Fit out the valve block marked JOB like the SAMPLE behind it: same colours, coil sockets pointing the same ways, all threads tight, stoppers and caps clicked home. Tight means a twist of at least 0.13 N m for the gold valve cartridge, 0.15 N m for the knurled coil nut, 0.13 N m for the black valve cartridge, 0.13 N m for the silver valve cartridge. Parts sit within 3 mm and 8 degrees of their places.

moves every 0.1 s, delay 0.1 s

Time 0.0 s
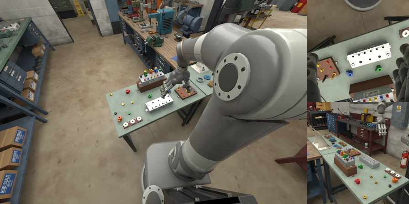C554 R537626367500600500400500491153t500408676i530590678m500590678r470590678e536519275

hold
Ri500503499r500503499
Ri500513494r500513494
Ri500520490r500520490
Ri500527483r500527483
Ri500521485r500521485
Ri500514489r500514489
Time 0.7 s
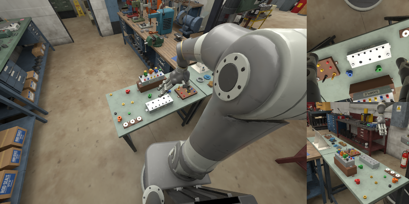C554 R537626367500600500400500491153t500407676i530615665m500590678r470615665e536519275

Ri500507494r500507494
hold
Rt500501500m500499500
R500500500500500501500t500509500m500491500
R501500500500500504500t500512500m500488500
R501500500500500504500t500511499m500489499
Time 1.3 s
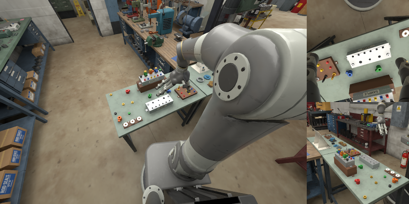C554 R537626367499600500400499491153t500410676i530625657m500587679r470625657e536519275

Rt500509499m500490499
Rt500507500m500489500
Rt500507500m500488500
Rt500507500m500488500
Rt500507500m500488500
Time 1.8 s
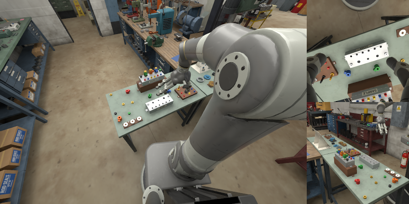C554 R537626367496600500401496491120t500425676i530625657m500568678r470625657e536519276

Rt500508500m500488500 B508500500
Rt500508499m500488500 B522500500
Rt500509500m500488500 B537500500
Rt500509500m500488500 B548500500
Rt500510500m500488500 B552500500
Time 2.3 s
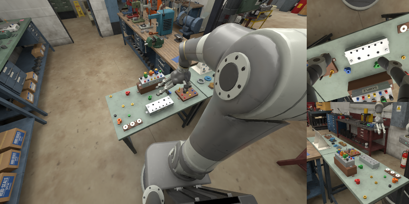C553 R537626367496600500401496491090t500436676i530625657m500549678r470625657e536519276

Rt500510500m500488500 B550500500
Rt500510500m500488500 B542500500
R500499499t500510500m500488500 B529500500
Rt500511500m500488500 B513500500
Rt500512500m500495500
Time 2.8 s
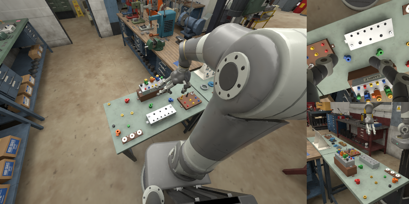C554 R537626367496600500400496491059t500449676i530625657m500531678r470625657e536520275

Rt500512500m500495500
Rt500512500
Rt500513500m500498500
Rt500509500
Rt500506498i500498502m500490497r500498502
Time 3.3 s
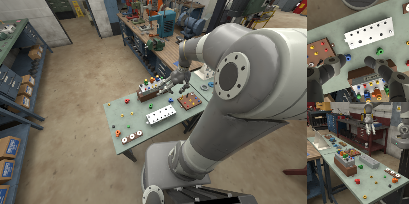C554 R537626367496600500401496491034t500466676i530625657m500523678r470625657e536520275

Rt500503500i500501500m500499500r500501500
Rt500505499i500499501m500495499r500499501
Rt500511497i500495504m500488495r500495504
Rt500502500i500500499m500504501r500500499
R503503501500503500500i500505496r500505496
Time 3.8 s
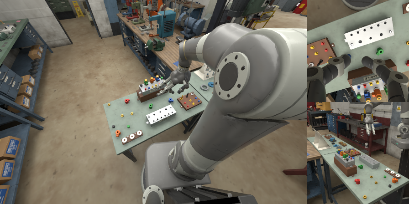C554 R537626367496600500401496491017t500476675i530621660m500515676r470621660e536520276

R507508503500507500500i500503497r500503497
R514517507500515500500i500503497r500503497
R521526511500523501500i500505496r500505496
R528534514500529501500i500505496r500505496
R532539516500533500500i500505496r500505496
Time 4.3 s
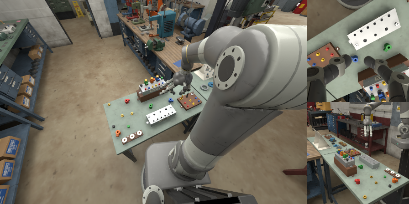C554 R543633370496600500401496513024t500475675i530619662m500522678r470619662e538520281

R533541516501536499500i500504496r500504496
R534542516501537499500
R534541516501536500500i500503497r500503497
R534541517501536500500i500504496r500504496
R534541517501536499500
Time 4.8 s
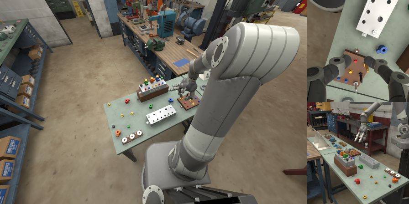C554 R561656379497600502431496573024t500475675i530621660m500523678r470622660e546526301

R533541516501536499500
R530538515501533499500r500503497
R528535514501530499500
R523528512502525499500
R517521509502519499500
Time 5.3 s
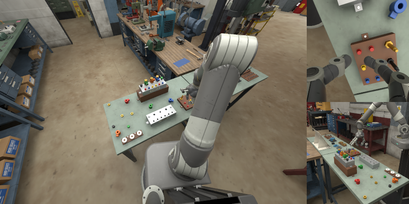C554 R579678387499600503490497599024t500475675i530622660m500523678r470621660e552538321

R511512505501511500500r500503497
R506506503501505500500
R503503501501503499500
R500501500r500503497
R499500500500500500500
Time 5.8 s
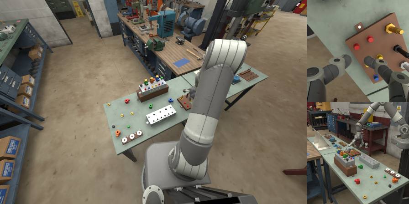C554 R584684390500600504511496599024t500475675i530622660m500523678r470620661e554543327

Rr500503497
Rr500503497
R500499500r500506494
R500496500
R500494500
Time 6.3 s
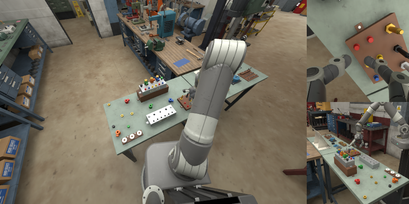C554 R584684390500600504511496599024t500475675i530622660m500523678r470618663e554543327

R500504500
R500519500
R500530501
R501533501
R500530500
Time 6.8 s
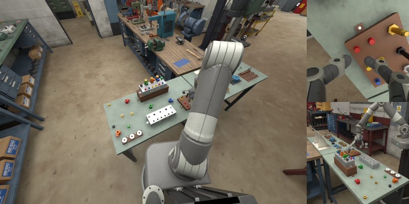C554 R584691390500600504511496599024t500475675i530622660m500523678r470619662e555546330

R500523500
R500514500
R499507499
hold
R500501500
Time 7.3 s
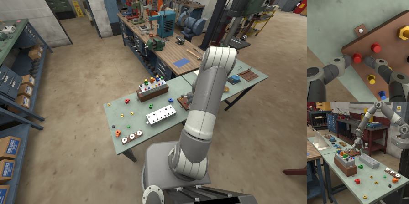C554 R584702390500600504511496599024t500475675i530622660m500523678r470619662e558553335

hold
hold
R500500500t500504500i500503497m500495500
R500499500
R500499500500499500500m500495500
Rt500504501m500495500
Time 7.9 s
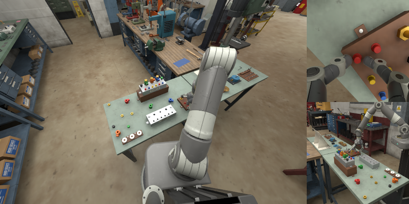C554 R584702390500600504511496599019t500477675i530621660m500519678r470619662e558553335

Rt500504501m500495500
Rt500504500m500495500
Rt500502499m500497499
R500499499500499500500t500505497i500502498m500491496r500504497
R500495500t500509496i500498502m500485493r500499500
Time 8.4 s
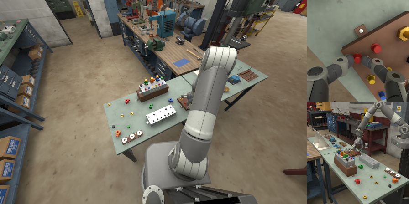C554 R584701390500600504510496599012t500480676i530621660m500515679r470619662e558552335

R499487500t500510496i500494505m500484493r500495504
R498473499t500510496i500492506r500492506
R494462496i500492506r500492506
R482457491i500494504r500492505
R468459484i500495503r500492505
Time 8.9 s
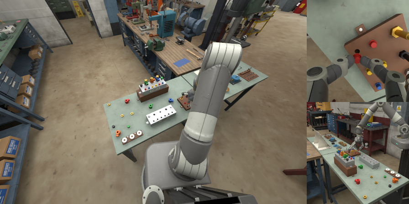C554 R583690389500600505509495599009t500481675i530612667m500514678r470613667e555546329

R456472478i500496503r500492505
R449488474i500495503r500492505
R446499473
R445504473i500499500
R444506473i500498501
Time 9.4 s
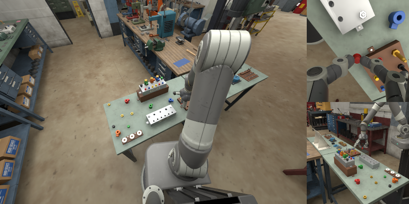C554 R559678378501600505509495599009t500481675i530604672m500514678r470601674e541532314

R445506473i500497502
R446506472
R446506472
R445506473500499500500i500500499
R446506473
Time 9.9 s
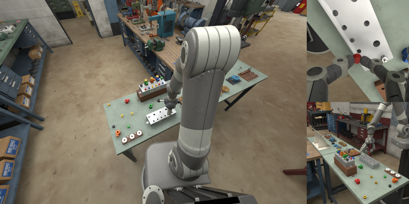C554 R529682362501600505509495599009t500481675i530601674m500514678r470600675e528529307

R450508475i500499500
R457510478i500495502
R467512483
R477513488
R488511494i500497501
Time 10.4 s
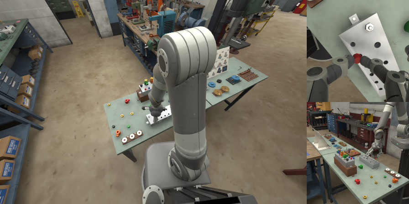C554 R504687350502600505509495600009t500481675i530597675m500514678r470600675e515529304

R497507499
R500503500
hold
R500500500500500501500
hold
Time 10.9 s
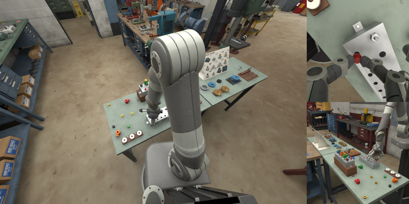C554 R500690348501600505508495600009t500481675i530594676m500514678r470600675e512531306

R501500500
hold
R500502500
R501504501
R501505501
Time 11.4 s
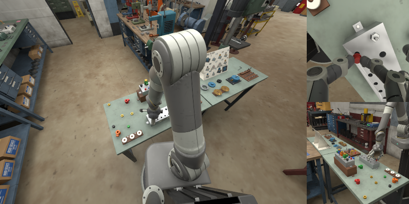C554 R500690348500600505508495600009t500481675i530594676m500514678r470600675e513531307

R500504500
R500504499
R500505500
R501505500
R500504500
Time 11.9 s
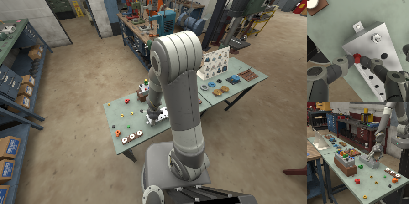C554 R501693348500600504508495600009t500481675i530594676m500514678r470600675e512533309

R500502500
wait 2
Rt500505498m500492497
Rt500499500m500499500
Rt500498500m500501500
Rt500497500m500503500
Rt500497500m500503500
Rm500503500
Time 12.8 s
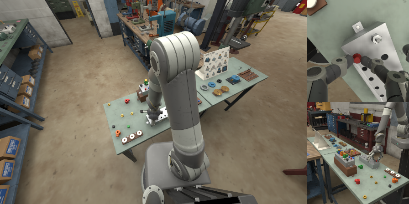C554 R501694348500600505508495600015t500479675i530594676m500516678r470600675e512533310

Rt500499500i500510495m500504500r500508495
Ri500517491r500514491
R500499500i500517491r500515490
R500498500i500516490r500514490
R500496500i500514490r500512491
R500493500i500510492r500508493
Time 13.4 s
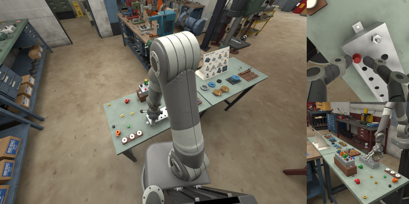C554 R501694348500600505508495600020t500477675i530614666m500521678r470616664e512533310

R500492499i500506495r500505496
R500492497i500503497
R500494493
R499497488i500501499
R499502488i500504497
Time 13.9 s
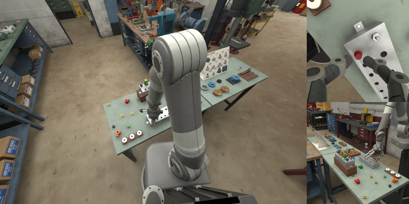C554 R501690347500600505509495600020t500477676i530622659m500521678r470625657e513531305

R499507494
R500510499i500502498
R500511500
R500511498m500503502
R500510497m500504504
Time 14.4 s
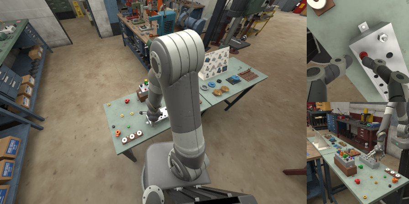C553 R500692345500600506509494599018t500477676i530625656m500518675r470625657e512531306

Rm500505505
hold
Rm500506506
R500505497t500498500m500509506
R500498497m500510507
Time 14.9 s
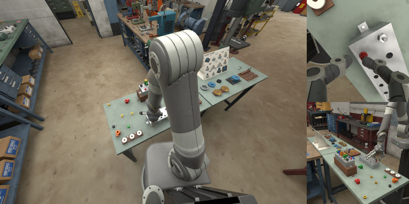C553 R500692345500600507509493599018t500477676i530625656m500518675r470625657e511531306

R500493499m500510506
R501489501m500509504
R510487506m500501499
R525487514m500496497
R539490522m500495496
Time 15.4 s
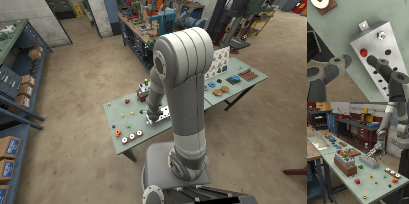C554 R502687345500600505508495600030t500475676i530625656m500528682r470625657e515529302

R550494527499501500500
R555497529m500498499
R555498530
R555499530500501499500
R556500530
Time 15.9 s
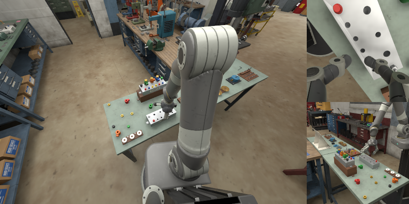C554 R528684359500600504509496600025t500475676i530625656m500523678r470625657e529529308

R556501530
R556500530501501500500
R555500530
R555500530501501499500
R555500530
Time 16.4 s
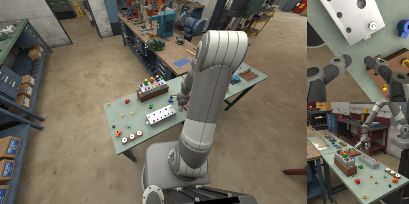C554 R559684376500600504511496599024t500475676i530625656m500523678r470625657e544535318

R555500530500501499500
R555500530
R555501530501501500500
R555504529
R555508529501501499500
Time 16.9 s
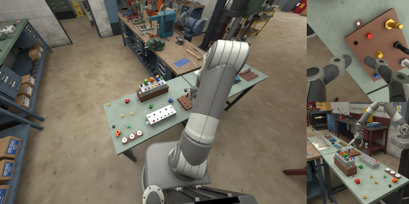C554 R590684392500600504512496599024t500475676i530625656m500523678r470625657e558545328

R550516527501501499500
R541524523
R528529515
R514529508
R503523503
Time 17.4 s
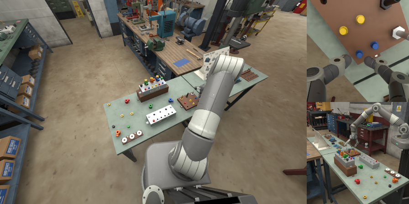C554 R614695405500600503513497599024t500475676i530625656m500523678r470625657e572563338

R499514501
R499506500
hold
hold
R499500500
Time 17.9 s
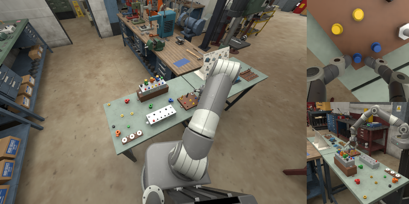C554 R616702406501600504513496599024t500475676i530625656m500523678r470625657e574568340

hold
Rt500504500m500496500
hold
Rt500504500m500496500
Rt500504500m500495500
Rt500504500
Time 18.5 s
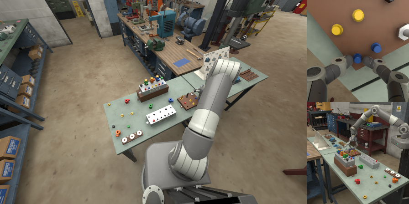C554 R615702406501600504513495599017t500479676i530625656m500519678r470625657e574568340

Rt500504500m500495500
R500500500500499500500t500499500m500499500
Rt500503498i500497503m500493497r500499501
R500497500t500507497i500493506m500487494r500495505
R500491500t500510496i500493506m500485493r500492507
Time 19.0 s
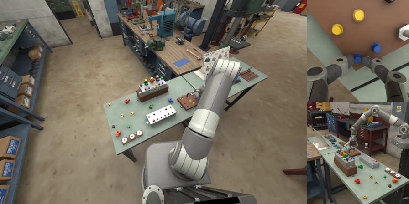C554 R615702406501600504512495599012t500481676i530625657m500516678r470625657e574568340

R498481499i500492506m500486494r500492507
R496468498i500492506m500487495r500492506
R487460493i500492506r500492506
R474457487i500492505r500493505
R462465481i500492505r500493505
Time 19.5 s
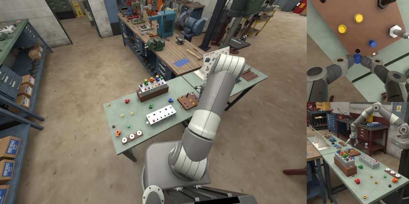C554 R613689405501600505512495599010t500482675i530613667m500514677r470613667e570559335

R453478476i500492505r500496502
R448491474i500492505
R446498473
R446502473
R446504473
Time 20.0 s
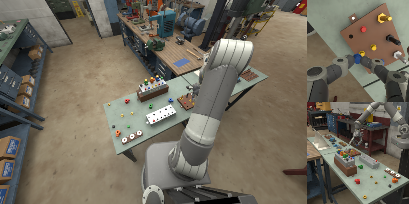C554 R587678392501600505512495599010t500482675i530601674m500514677r470602674e555541324

R447505473499499501500
R447505473
R446504473
R446504473
R447504473
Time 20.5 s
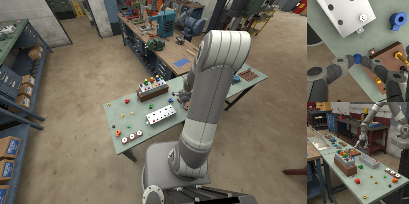C554 R557680377501600505511495599010t500482675i530600675m500514677r470601675e542533315

R447505473
R447505473
R447505473
R449506474
R454508476
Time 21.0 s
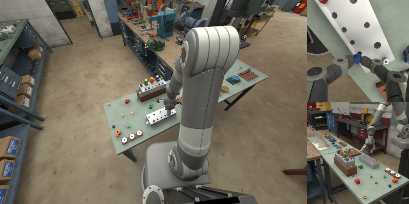C554 R528683362501600505512495599010t500482675i530600675m500514677r470601675e529529308

R462510481
R472512486
R483511491
R493508496
R498505499
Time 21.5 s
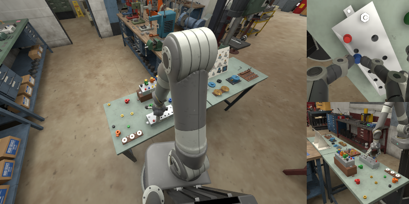C554 R510689353501600504511496599010t500482675i530600675m500514677r470601675e519530308

hold
hold
hold
R501501500
R501504500
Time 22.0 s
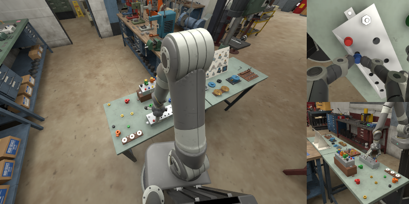C554 R509690352500600504511496599010t500482675i530600675m500514677r470601675e518531309

R500505500
R500505501
R500504500
R500504500
R500505500
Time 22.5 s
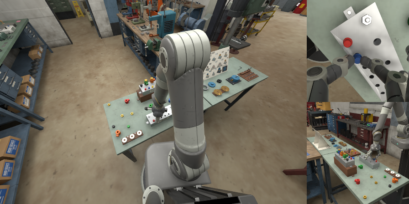C554 R509692352500600504511496599010t500482675i530600675m500514677r470601675e518532311

R500505500
R500503500
hold
hold
Rt500507498i500499500m500490497r500506497
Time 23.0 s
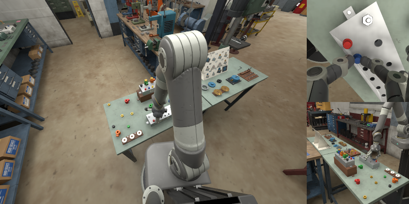C554 R509694353500600504511496599010t500482675i530600675m500514677r470601675e517534313

Rt500502499i500499500m500497499r500502499
Rt500499500i500501500m500501500r500499500
Rt500498500i500501500m500502500
Rt500497500m500502500r500498501
hold
Rt500498500i500506497m500502500r500506497
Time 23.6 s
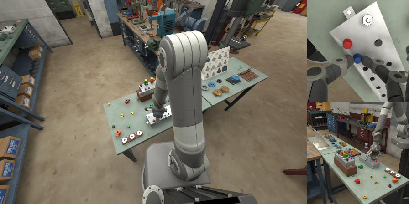C554 R509694352500600504511496599014t500480675i530600675m500517678r470601674e517534313

Ri500513492m500503500r500514491
Ri500516489r500517488
R500499500m500502500
R500498500t500499500i500509493r500510492
R500495500r500508493
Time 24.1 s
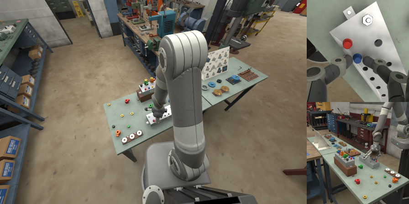C554 R509694352500600504511496599019t500478675i530612667m500520678r470616664e517533313

R500492499r500505496
R500491498i500505496r500504496
R500493496i500505496
R499496491i500505496
R498499488i500505496
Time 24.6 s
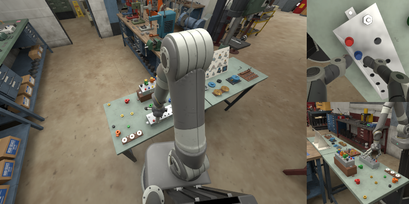C554 R509690352500600504511496599021t500477675i530618663m500521678r470623658e518531309

R499504491i500505495
R500508497
R500510500i500504496
R500512499i500503497m500502502
R500511497i500503497
